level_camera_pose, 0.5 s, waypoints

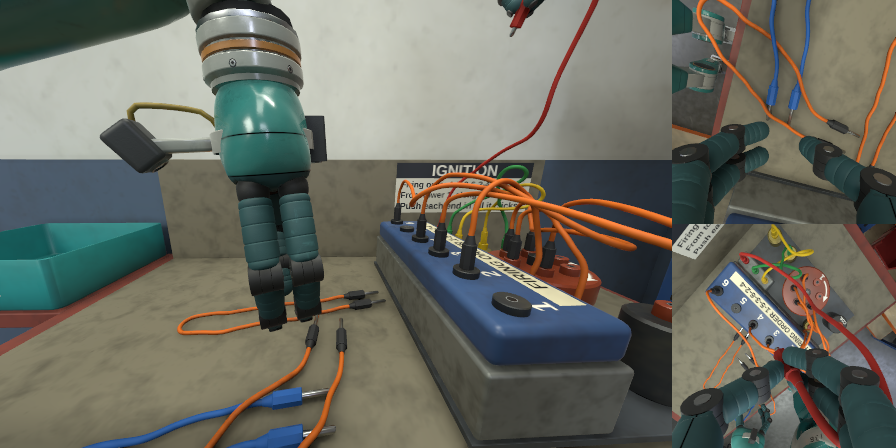R 236 -211 341, 0 100 0, 78 0 -62, 0, tips 0 -7 143, 12 7 146, -12 10 148. L -42 97 167, 6 100 4, -32 -2 95, 24, tips 0 21 145, 12 -20 147, -12 -20 146. Base. Head -4 13. Camera 1070, 0 23 97, 100 0 0
R559447335500600500578500438000t500500500i500500500m500500500 L490524292506600504468498595024t500500500i500500500m500500500 B500500500 E500500

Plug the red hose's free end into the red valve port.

R559447335501600500579500438000t500520489i500482491m500477488 L494535287500600501482499598024t500501499i500499500 E499500
